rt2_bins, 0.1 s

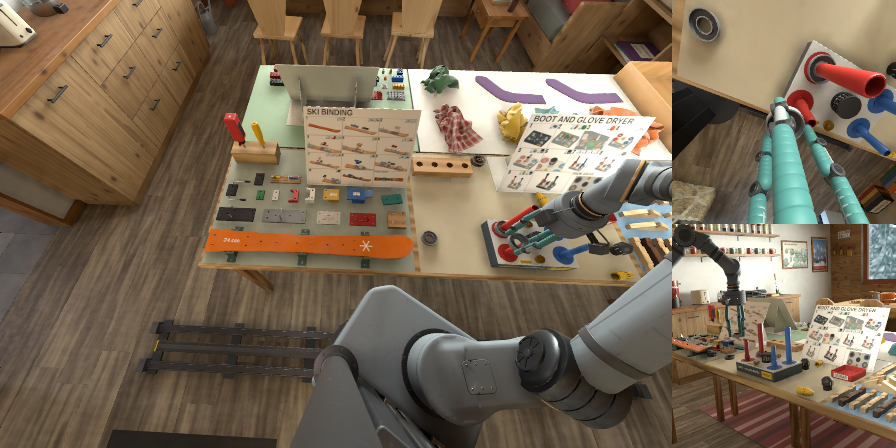R 520 -95 178, 0 0 -100, 98 19 0, 56. Base. Camera -10 205 824, 35 25 -90, 58 -81 0

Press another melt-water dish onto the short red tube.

0 136 118 130 128 128 128 176 128 128 128
